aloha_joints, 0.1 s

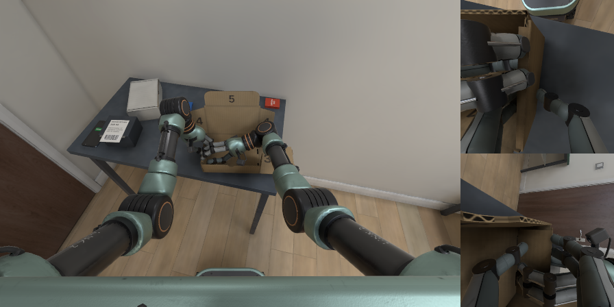R joints 35 -11 43 59 -89 -102, 531 81 828, -19 91 -37, -9 36 93, 35, tips 0 -23 145, 12 29 147, -12 28 147. L joints 33 -9 68 8 -99 -83, 581 102 802, 1 -27 -96, 0 96 -27, 5, tips 0 6 143, 12 -15 146, -12 -17 146. Torso joints 694. Base. Head 0 55. Camera 119 -2 1445, 58 0 -82, 0 -100 0
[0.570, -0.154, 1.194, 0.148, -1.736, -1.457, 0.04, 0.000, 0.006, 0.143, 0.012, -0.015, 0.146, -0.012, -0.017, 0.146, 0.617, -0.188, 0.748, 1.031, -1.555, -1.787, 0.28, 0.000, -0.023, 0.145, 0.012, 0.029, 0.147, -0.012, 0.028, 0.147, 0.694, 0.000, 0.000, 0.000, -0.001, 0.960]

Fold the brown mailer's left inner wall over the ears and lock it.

[0.574, -0.152, 1.176, 0.151, -1.731, -1.457, 0.00, 0.000, 0.004, 0.143, 0.012, -0.011, 0.145, -0.012, -0.009, 0.143, 0.615, -0.191, 0.713, 0.991, -1.529, -1.791, 0.15, 0.000, -0.024, 0.145, 0.012, -0.010, 0.133, -0.012, -0.006, 0.135, 0.692, 0.000, 0.000, 0.000, 0.000, 0.960]
